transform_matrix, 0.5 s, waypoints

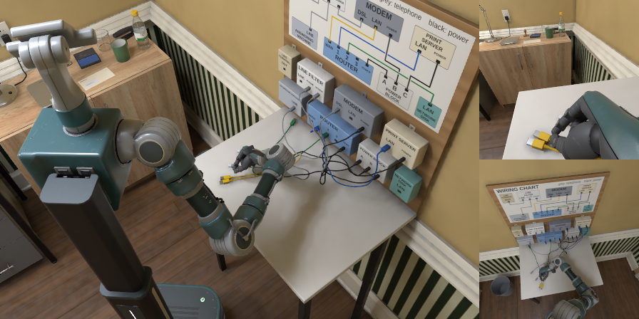R 325 -303 61, -18 61 -77, 96 28 0, 0, tips 15 42 123, 17 54 126, 6 44 68, -10 41 61, -21 41 55. Base. Camera -626 -485 1248, 64 11 -76, 8 -99 -8
matrix: -0.213 0.961 -0.175 0.325 0.743 0.276 0.610 -0.303 0.634 -0.001 -0.773 0.061; gripper: 0.000; thumb: 0.015 0.042 0.123; index: 0.017 0.054 0.126; middle: 0.006 0.044 0.068; ring: -0.010 0.041 0.061; little: -0.021 0.041 0.055
base: 0.000 0.000 0.000

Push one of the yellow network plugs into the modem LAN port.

matrix: -0.216 0.960 -0.178 0.323 0.742 0.279 0.609 -0.296 0.635 0.000 -0.773 0.044; thumb: 0.015 0.046 0.122; index: 0.017 0.050 0.124; little: -0.021 0.040 0.055
base: 0.000 0.000 0.001
